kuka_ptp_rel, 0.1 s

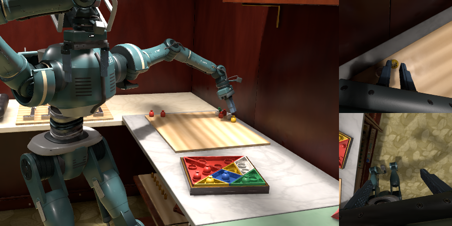R joints 153 46 -118 104 -46 100 -128, 355 -217 399, 0 0 -100, 0 -100 0, 110. L joints 54 107 -98 52 -29 50 -61, 188 812 75, 42 12 -90, 28 -96 0, 19. Torso joints 366. Base. Camera 1242 -884 600, -63 73 -27, 75 66 3

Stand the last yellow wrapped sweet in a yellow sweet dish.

L: PTP_REL {A1 0.06, A2 0.01, A3 -0.18, A4 -0.03, A5 0.16, A6 -0.03, A7 -0.15}
